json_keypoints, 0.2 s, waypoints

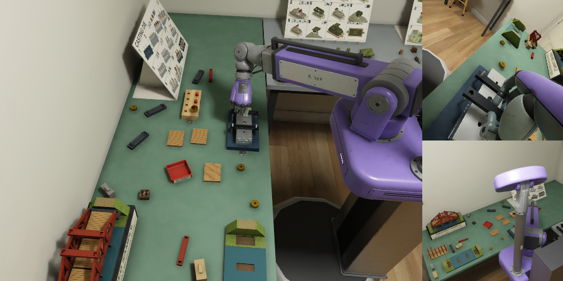R 418 -213 70, 0 -6 -100, 2 100 -6, 0, tips 18 34 104, 19 61 104, 7 33 74, -8 29 67, -17 31 59. Base. Camera 495 736 975, 3 -66 -75, -100 -7 2
{"arm": {"points": [418.4, -206.4, 189.3, 418.0, -223.3, 70.1, 418.3, -203.4, 68.9], "thumb": [18.1, 34.1, 104.0], "index": [18.8, 60.8, 104.2], "middle": [6.7, 32.7, 74.0], "ring": [-7.8, 29.0, 67.0], "little": [-16.7, 31.0, 59.1]}, "base": [0.0, 0.0, 0.000]}

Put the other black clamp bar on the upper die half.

{"arm": {"points": [418.0, -205.7, 186.7, 417.5, -222.7, 67.5, 417.8, -202.7, 66.4], "thumb": [18.4, 35.8, 102.4], "index": [19.5, 56.4, 102.0], "middle": [6.6, 32.6, 73.8], "ring": [-8.0, 29.1, 65.3], "little": [-15.9, 30.2, 60.0]}, "base": [0.2, 0.1, 0.000]}
